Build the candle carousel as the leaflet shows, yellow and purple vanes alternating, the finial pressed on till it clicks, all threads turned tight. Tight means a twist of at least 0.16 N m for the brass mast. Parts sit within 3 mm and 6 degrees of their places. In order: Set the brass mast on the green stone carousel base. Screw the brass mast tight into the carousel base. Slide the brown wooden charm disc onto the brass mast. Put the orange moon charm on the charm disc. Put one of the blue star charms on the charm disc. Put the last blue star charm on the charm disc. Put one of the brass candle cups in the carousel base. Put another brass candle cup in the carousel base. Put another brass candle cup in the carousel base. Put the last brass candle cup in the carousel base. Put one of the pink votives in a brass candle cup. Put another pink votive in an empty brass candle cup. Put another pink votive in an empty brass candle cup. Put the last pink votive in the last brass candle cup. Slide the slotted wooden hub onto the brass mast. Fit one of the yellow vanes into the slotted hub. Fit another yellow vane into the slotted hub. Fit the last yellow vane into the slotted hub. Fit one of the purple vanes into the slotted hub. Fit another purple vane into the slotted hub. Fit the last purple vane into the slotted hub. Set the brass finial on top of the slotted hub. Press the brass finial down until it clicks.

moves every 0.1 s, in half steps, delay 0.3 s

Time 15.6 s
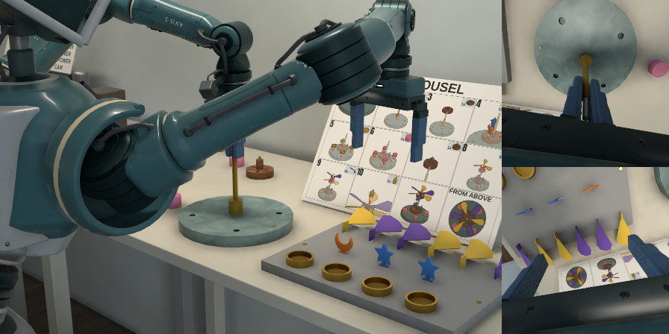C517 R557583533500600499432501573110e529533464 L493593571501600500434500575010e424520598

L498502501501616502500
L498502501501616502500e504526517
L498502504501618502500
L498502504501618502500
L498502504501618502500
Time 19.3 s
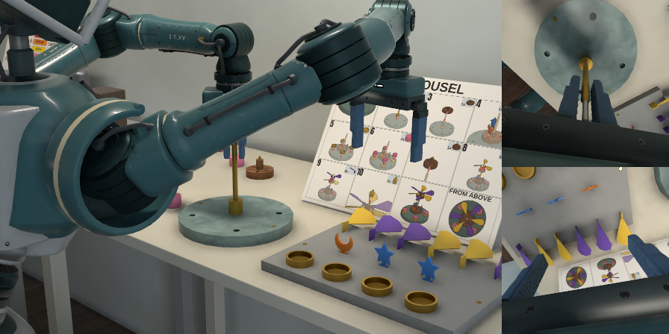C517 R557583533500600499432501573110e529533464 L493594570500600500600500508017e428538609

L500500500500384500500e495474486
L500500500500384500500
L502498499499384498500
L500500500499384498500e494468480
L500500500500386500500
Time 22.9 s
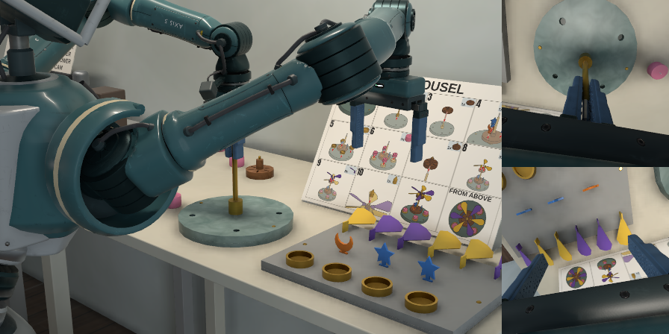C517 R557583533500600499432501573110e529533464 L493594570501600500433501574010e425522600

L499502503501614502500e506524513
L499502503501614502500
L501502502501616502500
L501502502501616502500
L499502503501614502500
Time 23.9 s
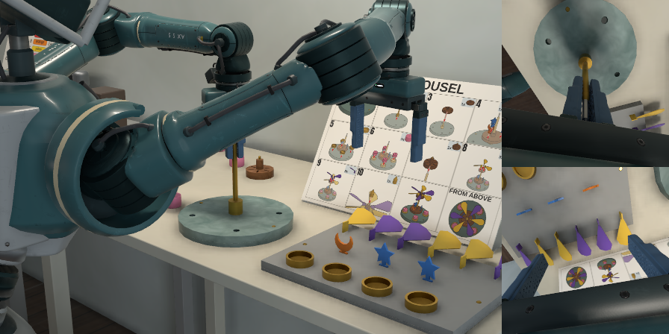C517 R557583533500600499432501573110e529533464 L493593570501600500599499516010e427538609

L498502501501614502500e505516504
L498502501501612502500
L498502501501592502500
L498502501501566502500
L497502502501536502500
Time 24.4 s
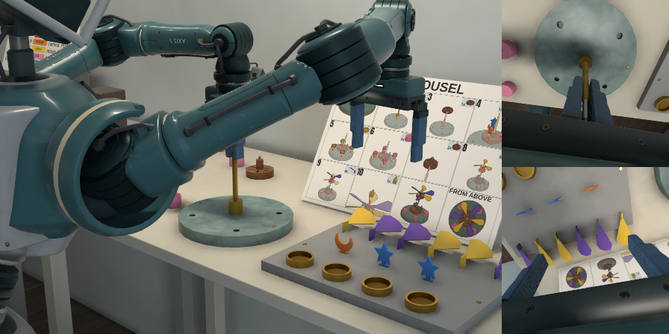C517 R557582533500600499432501573110e529533464 L493593570501600500562499421010e429543611

hold
hold
L500500500500500500500
hold
hold
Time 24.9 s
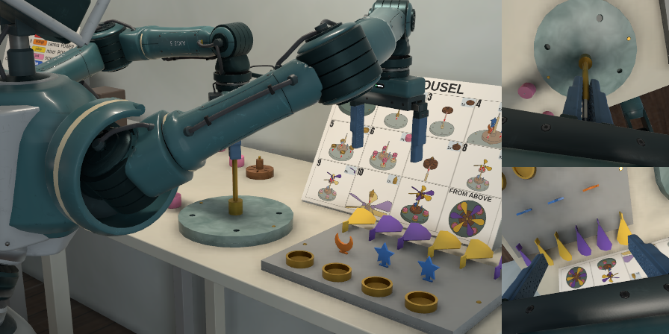C517 R557583533500600499432501573110e529533464 L493593570502600499514499401010e429546612

hold
L500500500500500500500
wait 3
L500500500500490500510
L498502501501450502507
L498502501501410502500
L499500498500412500500
L499500498500426500500
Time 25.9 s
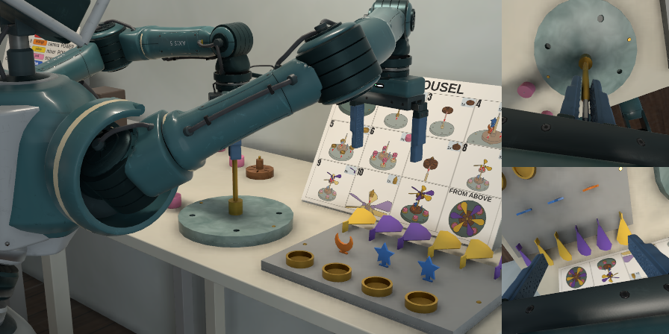C517 R557583533500600499432501573110e529533464 L493593570501600500520499402018e429546611

L500500500500416500500
L502500499499398498500e496478493
L500500500499388498500
L500498500502386499500
L500500500500384500500
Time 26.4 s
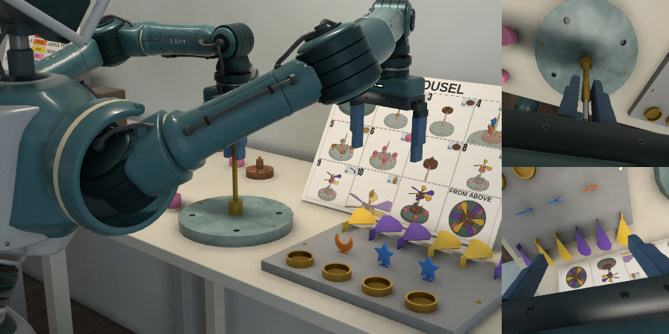C517 R557583533500600499432501573110e529533464 L493594570500600500586500449017e429543611

L499500498499384498500e494474492
L500500500501384497500
L500500500500386500500
L500500500500386500500
L500498500500384500500e494470485
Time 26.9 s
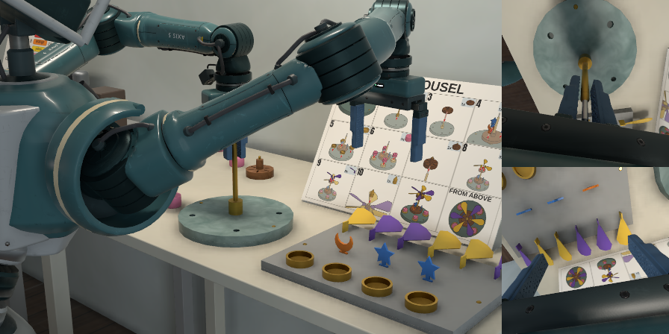C517 R557582533500600499432501573110e529533464 L493594570501600500586499551017e427537609

L499498498499384498500
L502500499501386497500
L500500500500386500500
L500500500500386500500e496468476
L500498500500384500500
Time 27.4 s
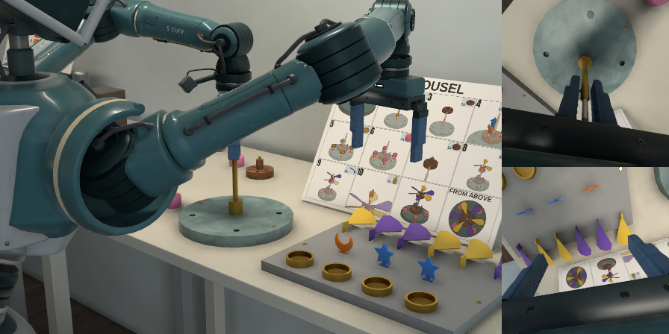C517 R557583533500600499432501573110e529533464 L493594570501600500496500600017e426530605

L499498498500386500500
L500500500500386500500
L500500500500386500500
L502500499502384499500e497466463
L501500497502384499500
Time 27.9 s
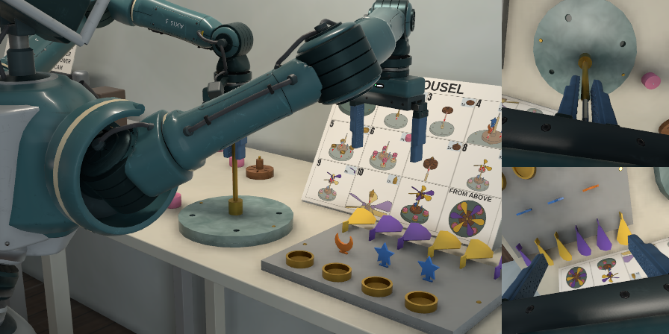C517 R557583533500600499432501573110e529533464 L493594570500600500410500544017e425522599

L499500498500386500500
L500500500499390498500
L500498500500410500500
L500498500500434500500
L500500500500464500500
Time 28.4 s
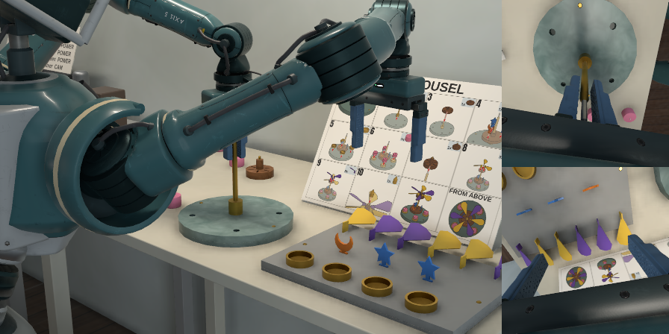C517 R557583533500600499432501573110e529533464 L493594570500600500419500442017e424514590

hold
hold
hold
L500500500500500500483
hold
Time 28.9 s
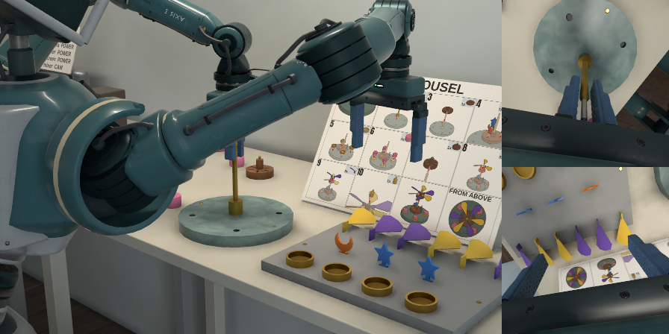C517 R557583533500600499432501573110e529533464 L493594570500600500449500414017e424511585

hold
hold
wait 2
L499500498500514500500
L499500498500538500500
L499500498500566500500
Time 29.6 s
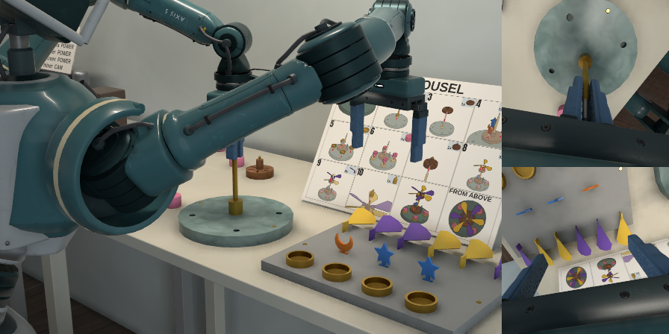C517 R557583533500600499432501573110e529533464 L493594571500600500449500414010e424511585

L499500498500594500500
L500500500500610500500
L500500500500616500500
L500500500498616501500
L500500500498616501500e503528529
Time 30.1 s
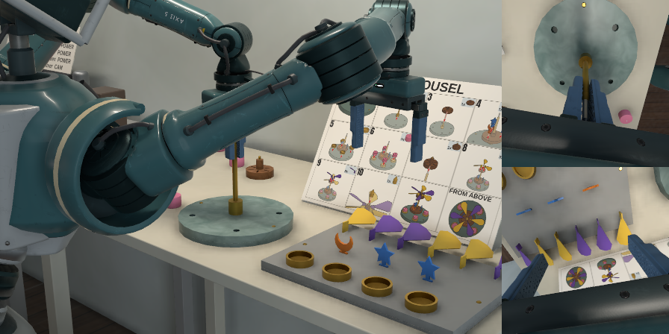C517 R557583533500600499432501573110e529533464 L493594571501600500411501455010e424514590

L500500500500616500500
L500500500500616500500
L500500500498618501500
L500500500499616503500
L500500500501616502500
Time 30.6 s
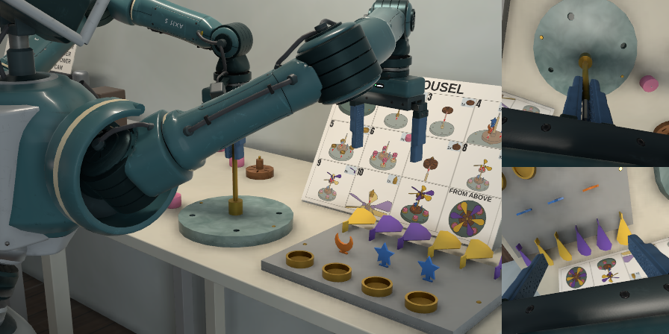C517 R557583533500600499432501573110e529533464 L493594570501600500419501558010e425521599

L501500502501616502500
L501500502501600502500e505520511
L501500502500568500500
L500502500500546500500
L500502500501540502500
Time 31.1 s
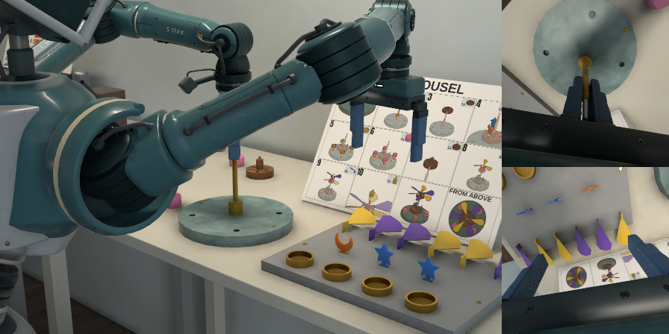C517 R557582533500600499432501573110e529533464 L493594570501600500512500599010e426530606

L501502502501538502500
L501502502500538500500
L501502502500556500500
L500502500501586502500
L500502500501606502500
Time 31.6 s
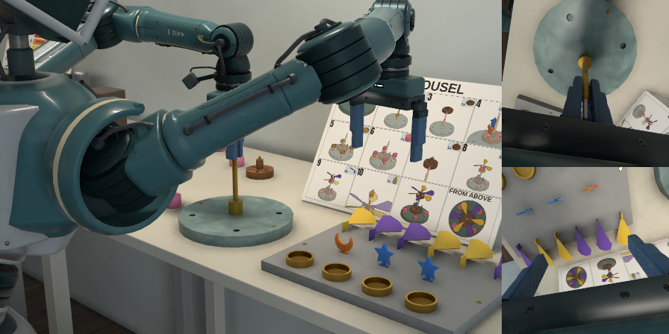C517 R557582533500600499432501573110e529533464 L493594570501600500553500585010e427533607

L501502502500614500500e504518507
L500502500500618500500
L500502500501618502500
L500502500501616502500
L500502500501616502500
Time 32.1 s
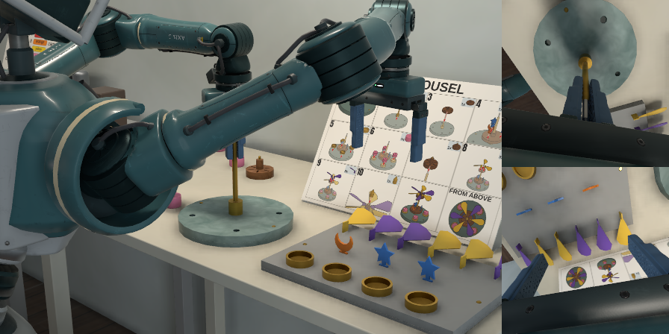C517 R557582533500600499432501573110e529533464 L493594570501600500599499513010e428538609

L498502501499616503500
L498502501499616503500e502516503
L498502501501604502500
L498502501501580502500
L498502501501550502500
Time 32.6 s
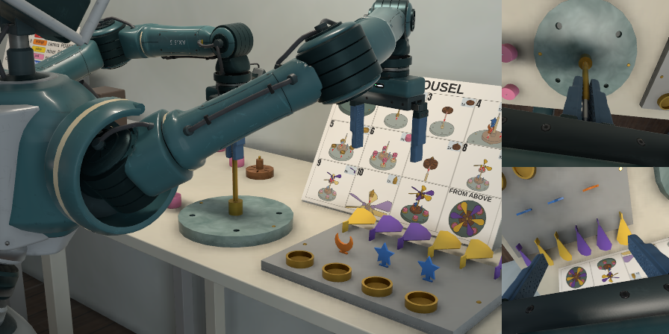C517 R557583533500600499432501573110e529533464 L493594570501600500558499419010e429544611

L498502501501524502500
hold
hold
L498502501501456502510
L498502501501416502507
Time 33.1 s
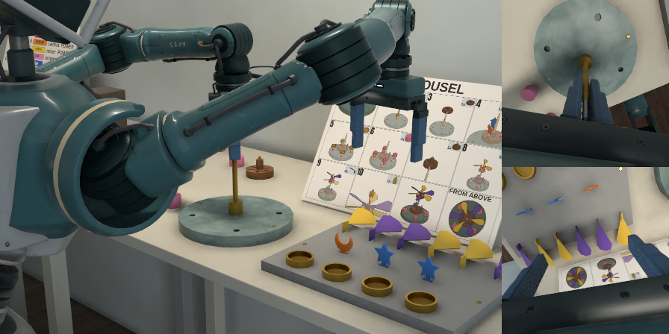C517 R557583533500600499432501573110e529533464 L493594570502600500509499400010e429547612

L498502501501414502500
L500500500500426500500e497480495
L502500499499416498500
L500498500500396500500
L500500500500386500500
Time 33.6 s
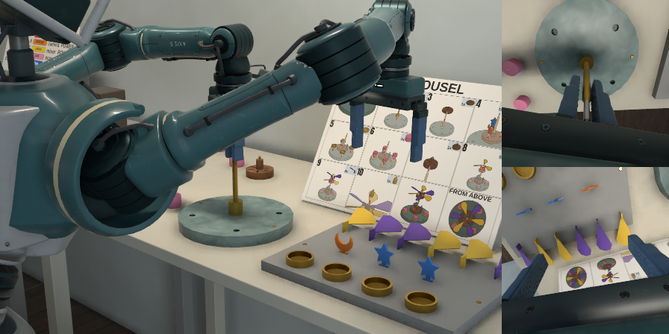C517 R557583533500600499432501573110e529533464 L493594571500600500556500417017e429546611

L500500500502384499500
L499500498499384498500e496478493
L500498500499384498500
L500500500500384500500
L500500500502382499500e495472489
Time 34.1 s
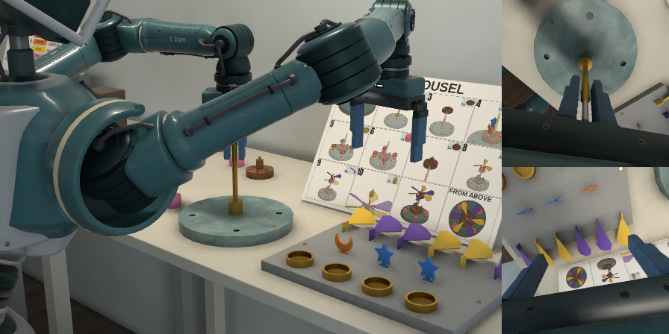C517 R557583533500600499432501573110e529533464 L493594570500600500600500501017e428541610

L502500499501384497500
L500498500499384498500
L500500500500384500500e494472485
L500500500500384500500
L499498498500384500500
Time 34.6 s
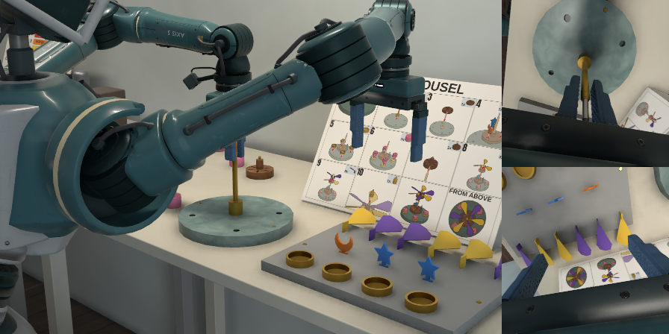C517 R557582533500600499432501573110e529533464 L493594570501600500545500589017e427534607

L500500500500384500500
L500500500502384499500e495466475
L500500500502384499500
L499498498499384498500
L500500500499384498500
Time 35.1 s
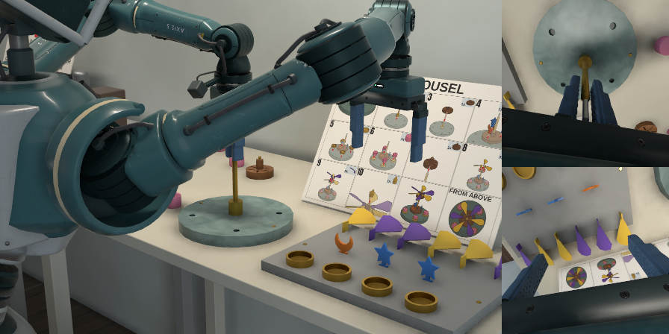C517 R557583533500600499432501573110e529533464 L493594571500600500442500581017e426527603

L500500500500384500500
L501500497500384500500e497466461
L500498500500384500500
L500498500500390500500
L500500500500408500500
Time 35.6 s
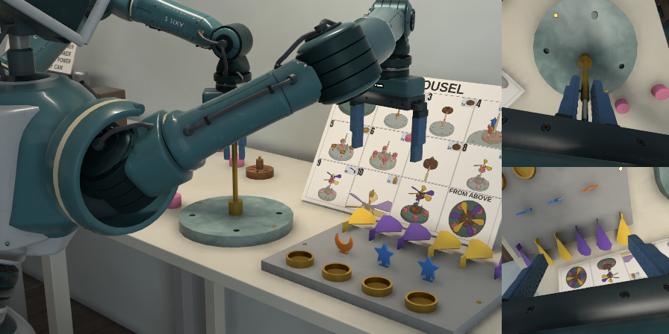C517 R557583533500600499432501573110e529533464 L493594570500600500401500486017e425519596

L500500500500432500500
L499500498500464500500
hold
hold
hold
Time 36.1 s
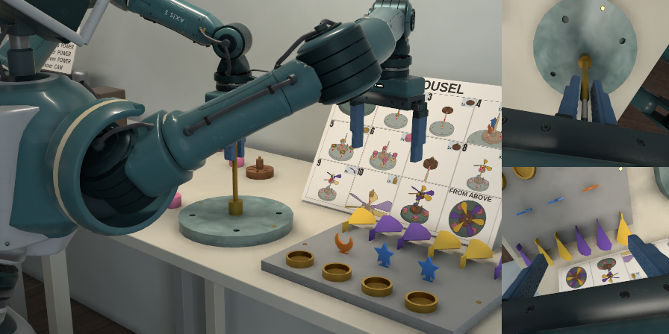C517 R557583533500600499432501573110e529533464 L493594570500600500443500418017e424512587

L501500502500500500483
hold
L500500500
hold
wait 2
L499500498500514500500
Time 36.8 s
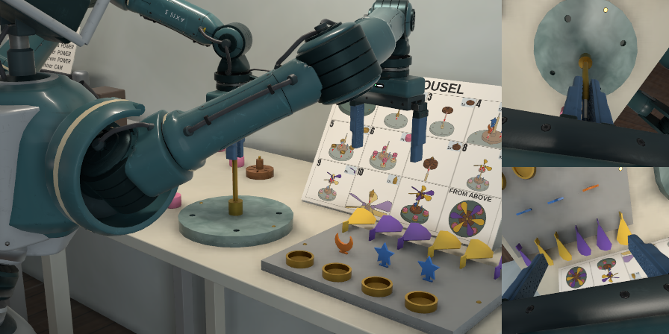C517 R557583533500600499432501573110e529533464 L493594571501600500445500417010e424511586

L499500498500538500500
L499500498500566500500
L499500498500592500500
L500500500500610500500
L500502500500616500500
L500502500500598500500
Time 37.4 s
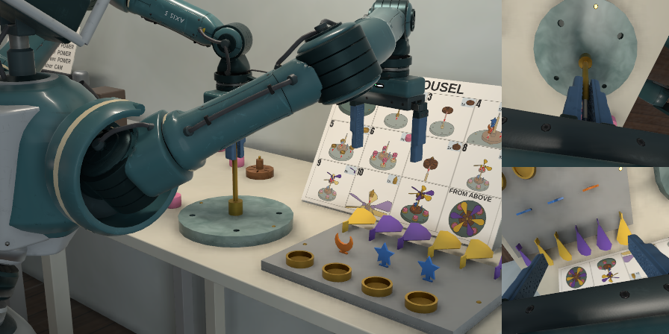C517 R557583533500600499432501573110e529533464 L493594571501600500425500434010e424513589

L500502500500568500500
L500502500500546500500
L500502500500540500500
L500502500500538500500
L500502500500538500500
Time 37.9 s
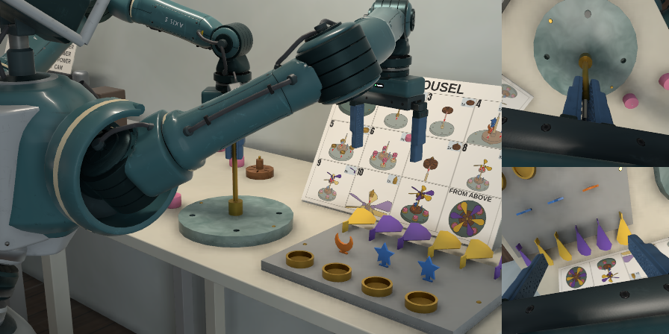C517 R557583533500600499432501573110e529533464 L493594570501600500402501517010e425520597

L501502502500554500500
L501502502501584502500
L501502502501606502500e505524518
L501502502499614503500
L501502502499616503500
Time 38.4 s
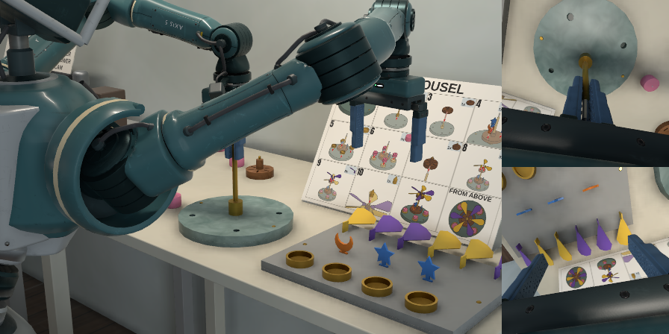C517 R557582533500600499432501573110e529533464 L493594570501600500417501556010e425523601

L501502502501616502500
L501502502501616502500
L501502502501614502500e505524511
L501502502501616502500
L501502502501616502500
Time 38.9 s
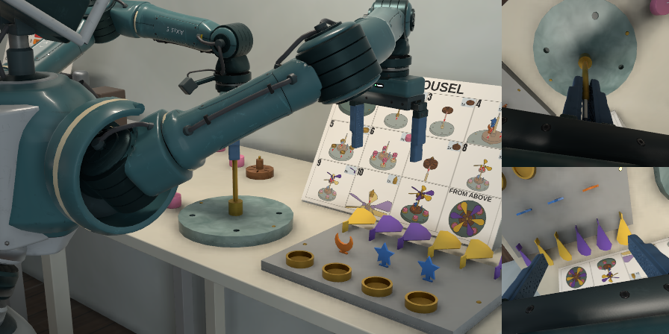C517 R557582533500600499432501573110e529533464 L493594570501600500506500600010e426531606

L501502502500616500500
L500502500500616500500e504520507
L500502500500598500500
L500502500500568500500
L500502500501546502500
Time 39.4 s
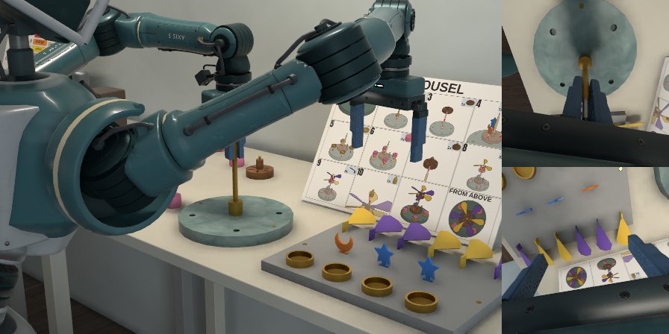C517 R557583533500600499432501573110e529533464 L493594570501600500591500542010e428538609

L500502500501538502500
L500502500500538500500
L500502500500538500500
L500502500501556502500
L500502500501586502500
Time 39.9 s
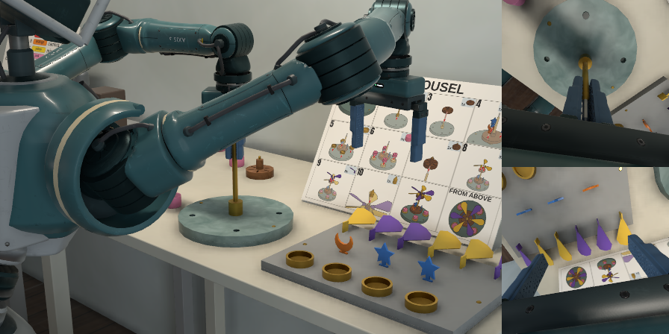C517 R557582533500600499432501573110e529533464 L493594570501600500598499480010e428541610

L498502501501606502500e502512503
L498504501499614503500
L498504501501604502500
L498504501501580502500
L498504501501550502500
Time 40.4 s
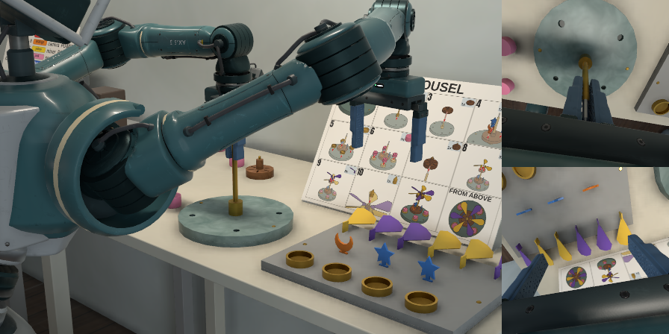C517 R557583533500600499432501573110e529533464 L493594570501600500565499424010e429544611

L498502501501522502500
hold
L498502501501500502500
hold
L498502501501478502510
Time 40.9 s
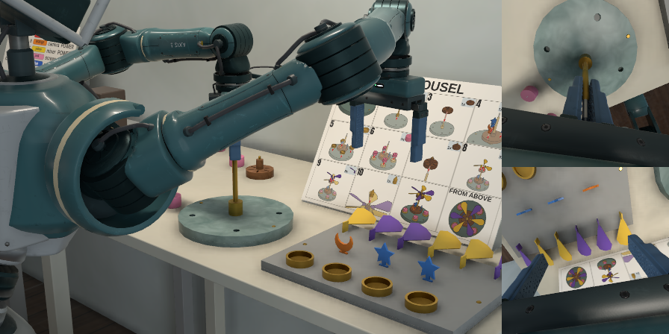C517 R557583533500600499432501573110e529533464 L493594570502600499508499400010e429547612

L498502501501438502507
L498502501501416502500
L500500500500424500500e497480495
L500500500500424500500
L500500500500406500500
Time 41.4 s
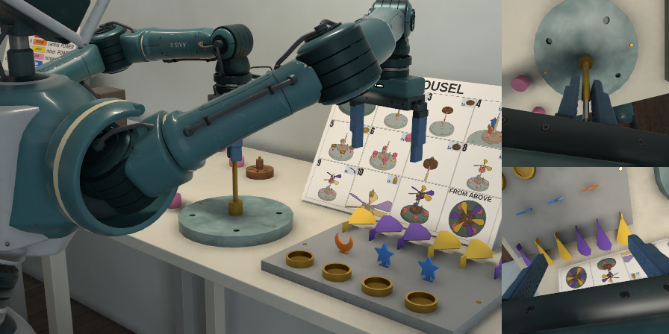C517 R557583533500600499432501573110e529533464 L493594570501600500535500407017e429547612

L500500500500390500500
L500500500499384498500
L500498500501384497500
L500500500502384499500e494474492
L502500499500384500500
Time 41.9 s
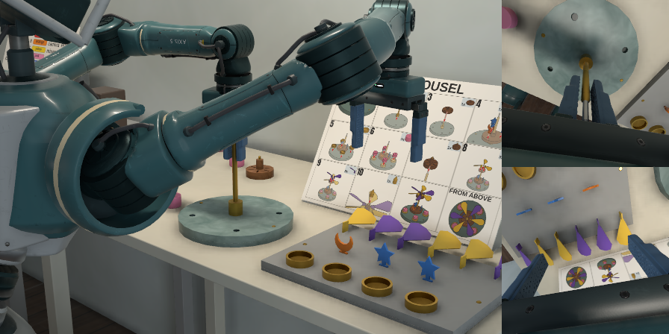C517 R557583533500600499432501573110e529533464 L493594570500600500594500467017e429543610

L502500499499382498500
L500500500499384498500
L497498499500384500500e494470487
L500498500500384500500
L500500500502384499500
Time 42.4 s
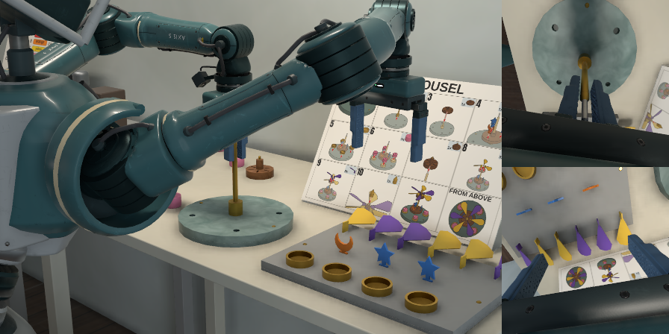C517 R557583533500600499432501573110e529533464 L493594570501600500573500569017e427537608

L500500500502384499500
L500500500500382500500e494470480
L502500499499384498500
L500500500499384498500
L499498498500384500500
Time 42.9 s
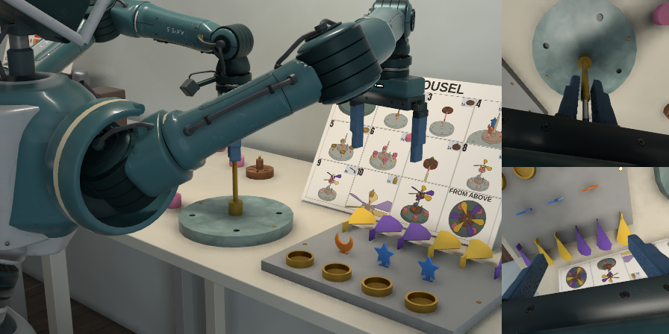C517 R557583533500600499432501573110e529533464 L493594570500600500473500596017e426530605

L499500498500384500500e497466471
L500500500500384500500
L500500500500384500500
L502500499500384500500
L500498500500384500500
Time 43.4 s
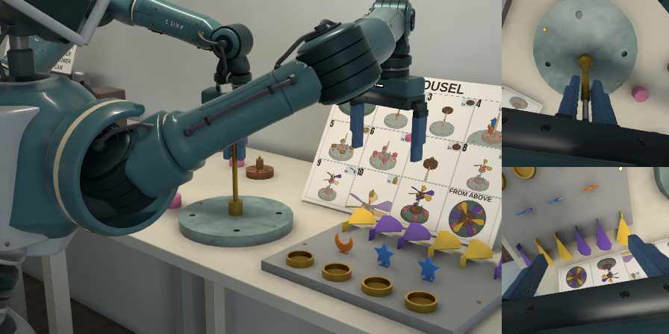C517 R557582533500600499432501573110e529533464 L493594570501600500402501521017e425521599

L499498498500398500500
L499500498500420500500
L500500500500450500500
L500500500500478500500
hold
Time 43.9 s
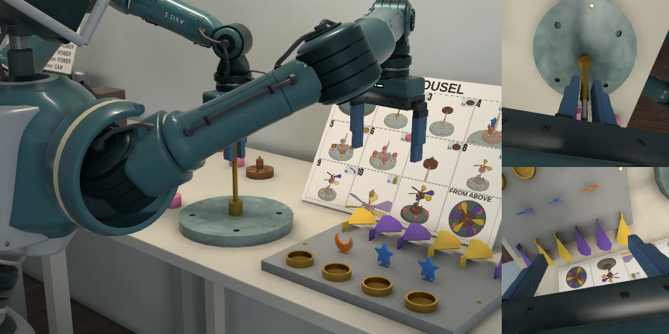C517 R557583533500600499432501573110e529533464 L493594570500600500431500428017e424514590

hold
L500500500500502500483
L500500500500506500500
L500500500500524500500
L499500498500550500500
L499500498500580500500
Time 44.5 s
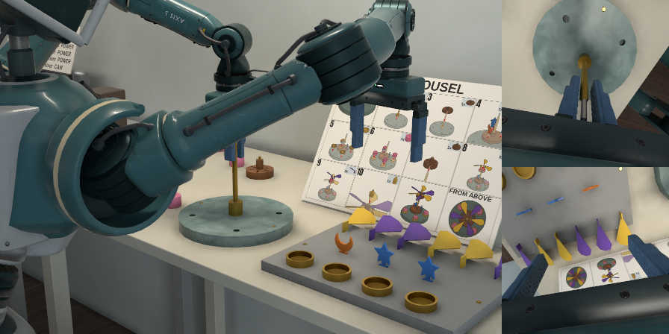C517 R557583533500600499432501573110e529533464 L493594570500600500443500418016e424512588

L500500500500604500500
L500500500500614500500
L500500500500616500500e503526529
L500500500500616500500
L500500500500614500500
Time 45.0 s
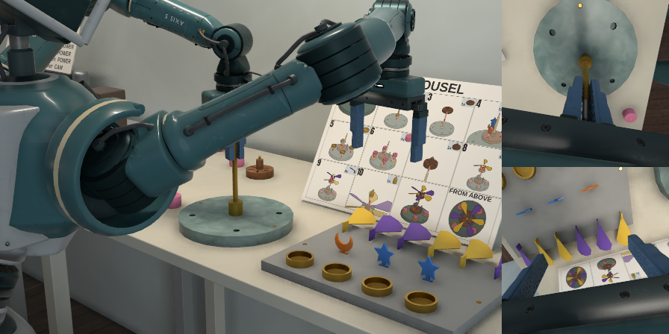C517 R557583533500600499432501573110e529533464 L493594570501600500408501461010e424516593

L500502500501614502500
L501502502501616502500
L501502502499616503500
L501502502499616503500
L501502502501616502500e505524514
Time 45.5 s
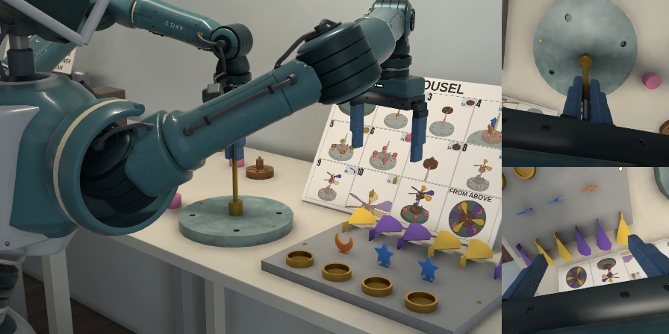C517 R557582533500600499432501573110e529533464 L493594570501600500422500562010e425524601

L501502502500616500500
L501502502501616502500
L501502502501610502500
L501502502501584502500
L500502500500554500500
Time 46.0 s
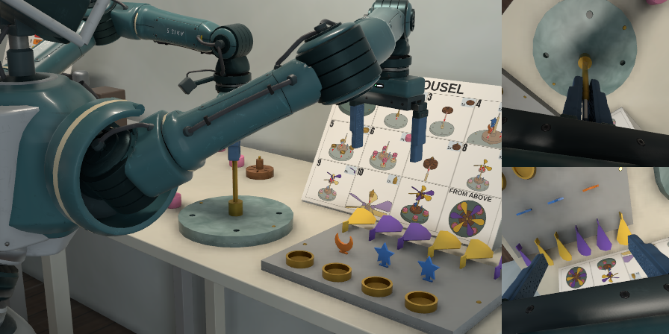C517 R557583533500600499432501573110e529533464 L493594570501600500519500598010e426532606

L500502500500542500500
L500502500500540500500
L500502500501538502500
L501502502500538500500
L501502502500538500500e500500500
